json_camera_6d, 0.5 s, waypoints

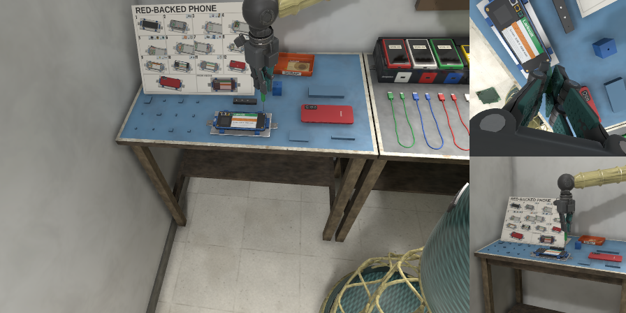R 83 -215 908, 10 58 81, 79 -54 29, 6. Base. Camera 1585, -9 -59 -81
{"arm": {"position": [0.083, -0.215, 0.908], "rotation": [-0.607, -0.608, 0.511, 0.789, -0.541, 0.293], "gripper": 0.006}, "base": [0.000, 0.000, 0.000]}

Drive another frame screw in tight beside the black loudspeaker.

{"arm": {"position": [0.084, -0.210, 0.916], "rotation": [-0.608, -0.608, 0.511, 0.788, -0.542, 0.293], "gripper": 0.000}, "base": [0.000, 0.000, 0.000]}
